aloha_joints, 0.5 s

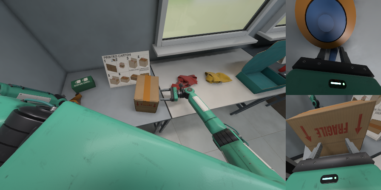R joints 40 15 -54 56 121 -73 -100, 586 37 910, -27 94 -21, 96 28 0, 79. L joints 15 96 -82 99 84 -23 52, 217 652 821, 0 0 -100, 70 -72 0, 43. Torso joints 787. Base. Camera 120 28 1566, 52 20 -83, 36 -93 0
[0.266, 1.678, -1.427, 1.730, 1.461, -0.405, 0.908, 0.39, 0.693, 0.254, -0.935, 0.984, 2.118, -1.268, -1.751, 0.72, 0.787, 0.000, 0.000, 0.000]

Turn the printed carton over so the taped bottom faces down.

[0.266, 1.679, -1.426, 1.728, 1.468, -0.407, 0.900, 0.64, 0.694, 0.254, -0.936, 0.983, 2.118, -1.268, -1.751, 0.72, 0.787, 0.000, 0.000, 0.000]
